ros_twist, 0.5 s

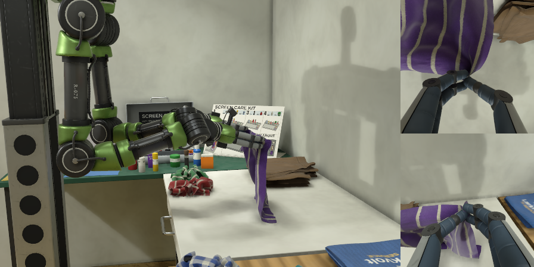R 594 -120 1061, 96 0 -28, 0 -100 0, 0, tips 0 -7 144, 12 1 145, -12 2 146. L 594 97 1062, 96 0 -27, 0 100 0, 0, tips 0 2 140, 12 -7 144, -12 -6 144. Base. Camera 230 -1441 1326, 13 98 -17, 99 -13 -2

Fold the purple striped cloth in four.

right_twist: {linear: {x: -0.086, y: 0.000, z: -0.058}, angular: {x: -0.01, y: 0.08, z: 0.00}}
right_gripper: {position: 0.000}
right_thumb: {thumb_x: 0.000, thumb_y: 0.000, thumb_z: 0.000}
right_index: {index_x: 0.000, index_y: 0.000, index_z: 0.000}
right_middle: {middle_x: 0.000, middle_y: 0.000, middle_z: 0.000}
left_twist: {linear: {x: -0.084, y: -0.001, z: -0.059}, angular: {x: 0.00, y: 0.07, z: 0.00}}
left_gripper: {position: 0.000}
left_thumb: {thumb_x: 0.000, thumb_y: 0.000, thumb_z: 0.000}
left_index: {index_x: 0.000, index_y: 0.000, index_z: 0.000}
left_middle: {middle_x: 0.000, middle_y: 0.000, middle_z: 0.000}
cmd_vel: {linear: {x: 0.000, y: 0.000}, angular: {z: 0.000}}
